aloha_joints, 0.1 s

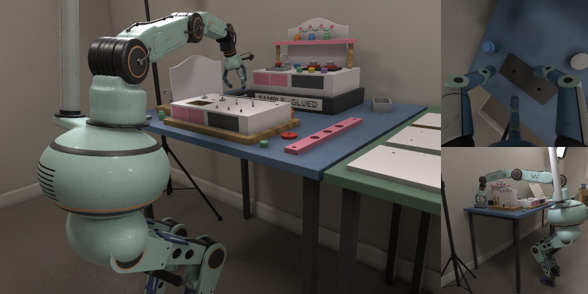R joints -23 62 28 -12 59 -158, 715 278 812, 36 3 -93, -93 -7 -36, 73, tips 0 -44 147, 38 22 147, -38 22 147. Torso joints 156. Base. Camera -485 -850 1060, 64 69 -32, 72 -70 -7
[-0.400, 1.089, 0.496, -0.212, 1.028, -2.764, 0.51, 0.000, -0.044, 0.147, 0.038, 0.022, 0.147, -0.038, 0.022, 0.147, 0.156, 0.000, 0.000, 0.000]

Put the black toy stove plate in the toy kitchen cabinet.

[-0.397, 1.096, 0.496, -0.212, 1.020, -2.764, 0.52, 0.000, -0.044, 0.146, 0.038, 0.022, 0.146, -0.038, 0.022, 0.146, 0.156, 0.000, 0.000, 0.000]
